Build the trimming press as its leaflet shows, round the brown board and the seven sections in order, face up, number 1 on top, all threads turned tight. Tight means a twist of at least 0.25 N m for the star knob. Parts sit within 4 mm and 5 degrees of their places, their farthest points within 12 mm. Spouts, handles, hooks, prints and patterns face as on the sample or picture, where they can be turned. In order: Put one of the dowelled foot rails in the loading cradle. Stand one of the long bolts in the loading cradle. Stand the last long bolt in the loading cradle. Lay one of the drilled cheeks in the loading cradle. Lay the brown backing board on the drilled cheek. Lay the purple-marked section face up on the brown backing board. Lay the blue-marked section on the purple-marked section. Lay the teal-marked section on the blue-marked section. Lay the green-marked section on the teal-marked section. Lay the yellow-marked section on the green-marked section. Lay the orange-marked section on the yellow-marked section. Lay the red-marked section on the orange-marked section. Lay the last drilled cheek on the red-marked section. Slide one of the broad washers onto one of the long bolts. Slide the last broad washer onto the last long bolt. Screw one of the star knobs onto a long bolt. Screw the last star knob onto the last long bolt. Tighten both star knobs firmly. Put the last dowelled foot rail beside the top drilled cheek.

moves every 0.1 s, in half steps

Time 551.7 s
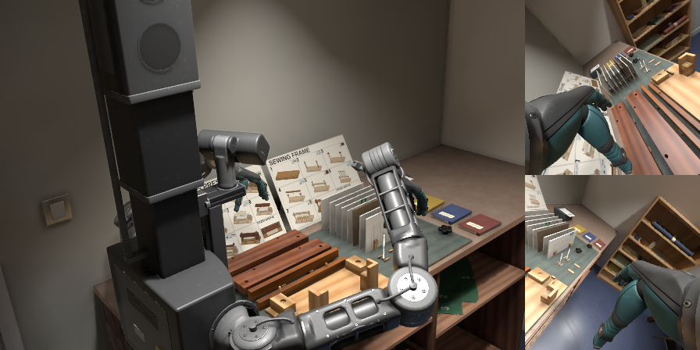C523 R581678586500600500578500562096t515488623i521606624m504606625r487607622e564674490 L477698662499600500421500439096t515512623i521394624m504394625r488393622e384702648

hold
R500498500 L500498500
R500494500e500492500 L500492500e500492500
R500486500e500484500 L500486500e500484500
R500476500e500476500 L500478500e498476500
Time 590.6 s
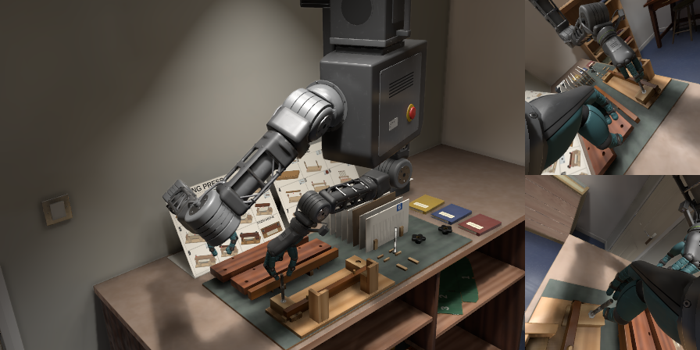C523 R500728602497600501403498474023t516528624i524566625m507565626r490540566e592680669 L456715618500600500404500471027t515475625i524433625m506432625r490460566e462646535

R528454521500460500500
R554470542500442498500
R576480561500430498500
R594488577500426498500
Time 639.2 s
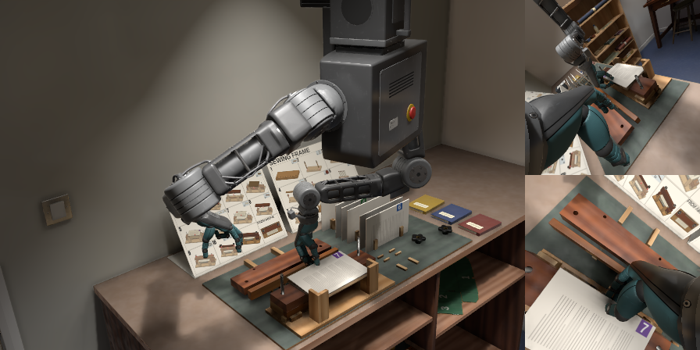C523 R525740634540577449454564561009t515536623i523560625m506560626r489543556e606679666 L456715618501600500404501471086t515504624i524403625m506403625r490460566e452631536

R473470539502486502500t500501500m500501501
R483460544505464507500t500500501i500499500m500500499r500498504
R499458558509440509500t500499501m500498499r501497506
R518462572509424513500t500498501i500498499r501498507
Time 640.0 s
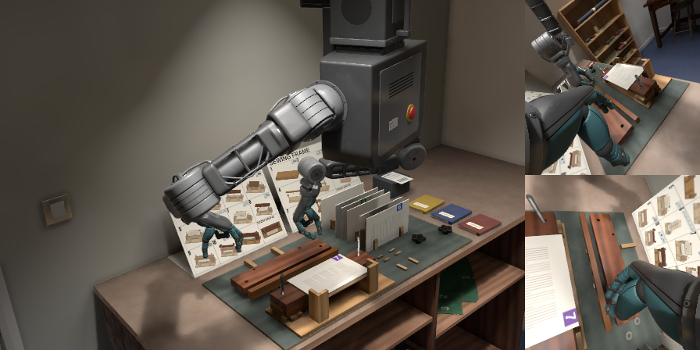C523 R531728661550587495414550509010t515535624i524560626m507560626r490540566e611673698 L456715618501600500404501471086t515504624i524403625m506403625r490460566e452631536

R570480574498418518500
R578482571494416517500
R583484568492416515500
R587484564490418515500
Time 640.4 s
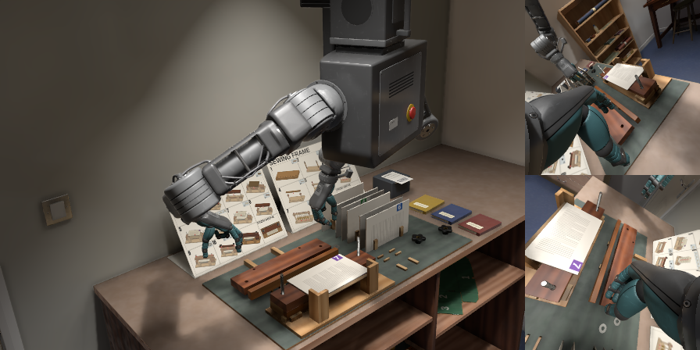C523 R545724677534592518419538456010t515535624i524559626m507560626r490540566e627653720 L456715618501600500404501471086t515504624i524403625m506403625r490460566e452631536

R591486563488418513500
R594490559487418511500
R592492557485420510500
R593492551483422508500
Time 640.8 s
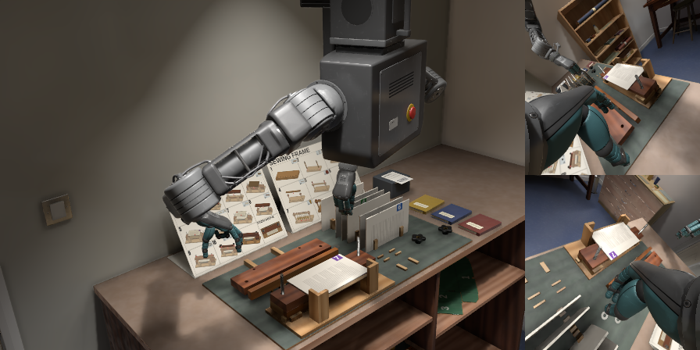C523 R563722688514596523454526415010t515535624i524559626m507560626r490540566e636625733 L456715618501600500404501471086t515504624i524403625m506403625r490460566e452631536

R593494547483422506500
R594496539482420502500
R593498535480418500500
R589502528480418498500
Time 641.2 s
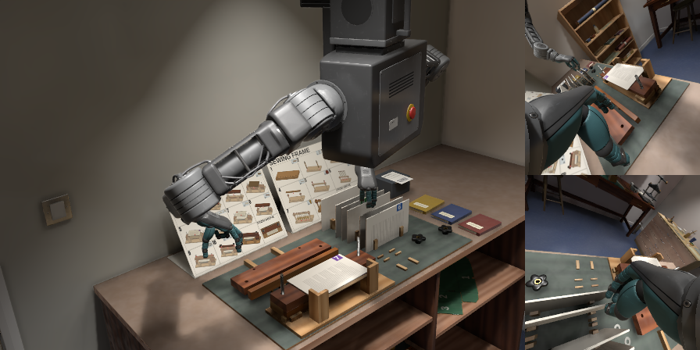C523 R582720697501599514506514401010t515535624i524559626m507560626r490540566e638609736 L456715618501600500404501471086t515504624i524403625m506403625r490460566e452631536

R584506522480418496500
R569508516485424494500
R545510509489438495500
R524510505493458495500
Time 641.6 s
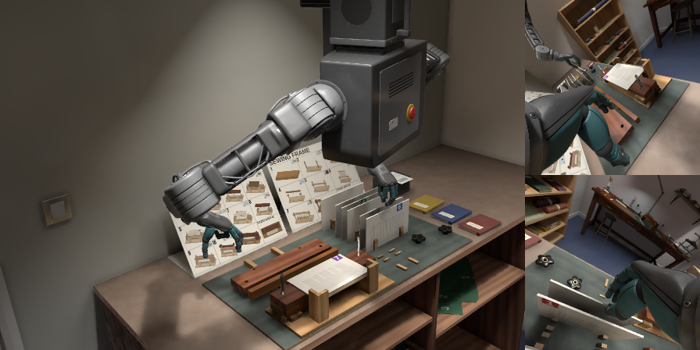C523 R596722700499600502554502416010t515535624i524559626m507560626r490540566e638609736 L456715618501600500404501471086t515504624i524403625m506403625r490460566e452631536

R508506501496480496500
R502502500498492498500
hold
hold
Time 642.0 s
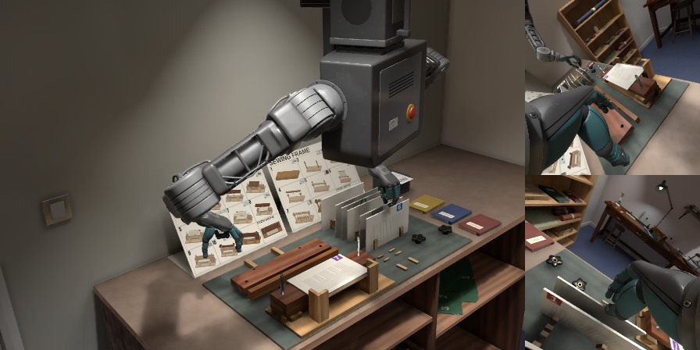C523 R597723700501600499562499422010t515535624i524559626m507560626r490540566e638612736 L456715618501600500404501471086t515504624i524403625m506403625r490460566e452631536

hold
R483496490494500495500
R464492478487502490500
R433494456481502486500
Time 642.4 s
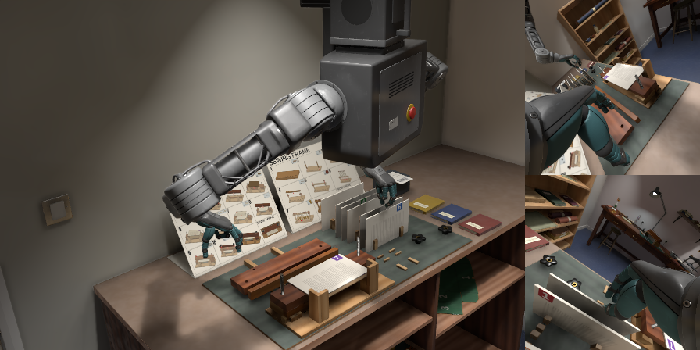C523 R593721697505600494562492422010t515535624i524559626m507560626r490540566e637616736 L456715618501600500404501471086t515504624i524403625m506403625r490460566e452631536

R413500438478500481500
R396506426476500481500
R392510423476500481500
R392514423476500481500
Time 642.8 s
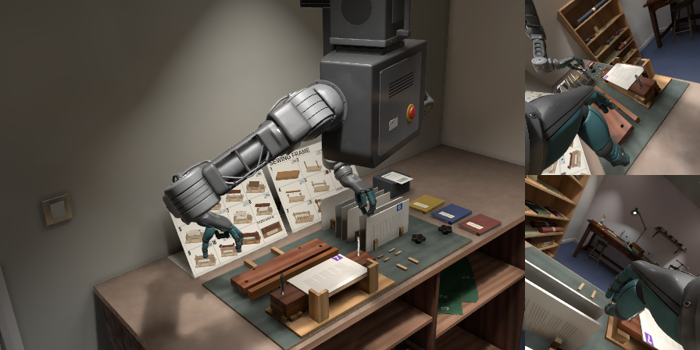C523 R575722684517596479560473424010t515535624i524559626m507560626r490540566e625642730 L456715618501600500404501471086t515504624i524403625m506403625r490460566e452631536

R390516421476500481500
R390518421476500481500
R392520421476500483500
R392524419476502483500
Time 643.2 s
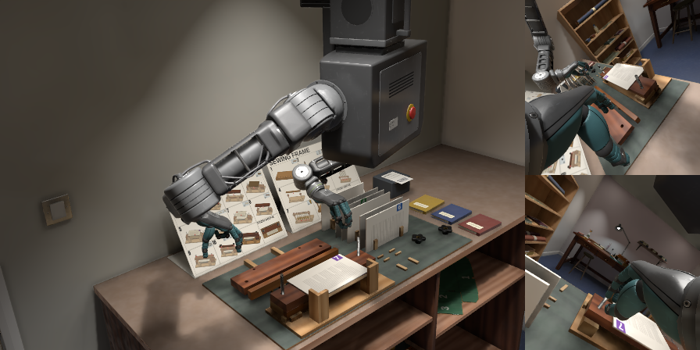C523 R551726665531587461554451432010t515535624i524559626m507560626r490540566e602662719 L456715618501600500404501471086t515504624i524403625m506403625r490460566e452631536

R394526420478502483500e373550431
R396530420478500483500e362528436
R398534420480500484500e359514430
R408538421487502490500e367502426
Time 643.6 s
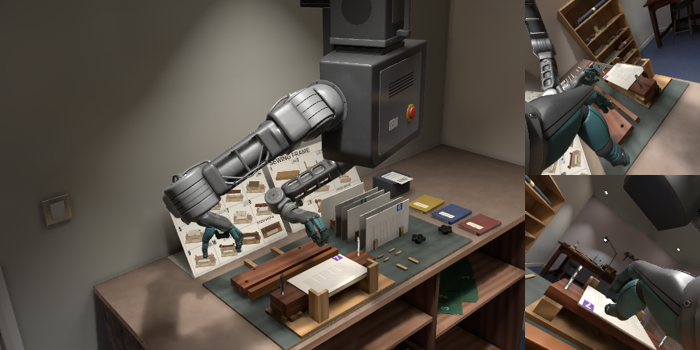C523 R531732648541575449546434441010t515535624i524559626m507560626r490540566e574669705 L456716618501600500404501471086t515504624i524403625m506403625r490460566e452631536

R424540427493502495500e390494423
R456538445
R484534460
R507526471
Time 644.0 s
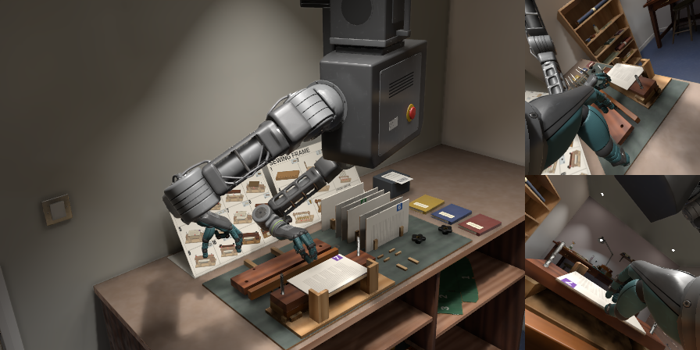C523 R523739637542574447545432442010t515535624i524559626m507560626r490540566e558669691 L456715618501600500404501471086t515504624i524403625m506403625r490460566e452631536

R513520477
R514510481
R512504485
R509500489
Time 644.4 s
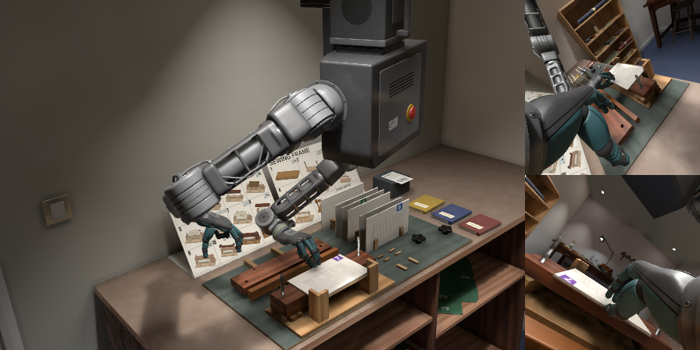C523 R525741633542574447545433442010t515535624i524559626m507560626r490540566e559670689 L456715618501600500404501471086t515504624i524403625m506403625r490460566e452631536

R509500489
R509502491
Rt501501500
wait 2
R497502506
